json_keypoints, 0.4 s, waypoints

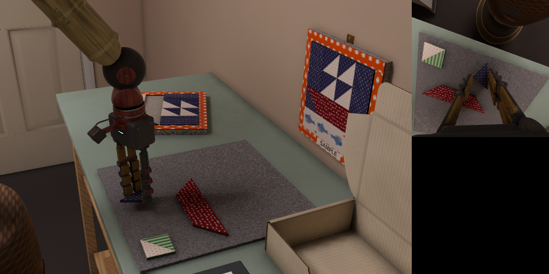R 426 -41 57, 4 -1 -100, -42 91 -3, 39. Base. Camera 271 -937 653, 29 84 -46, 95 -32 0
{"arm": {"points": [421.4, -39.9, 177.2, 438.9, -67.8, 58.2, 414.1, -14.8, 56.5]}, "base": [0.0, 0.0, 0.000]}

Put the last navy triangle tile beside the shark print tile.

{"arm": {"points": [412.7, 34.3, 224.2, 466.6, 20.8, 115.1, 431.4, 53.0, 104.7]}}
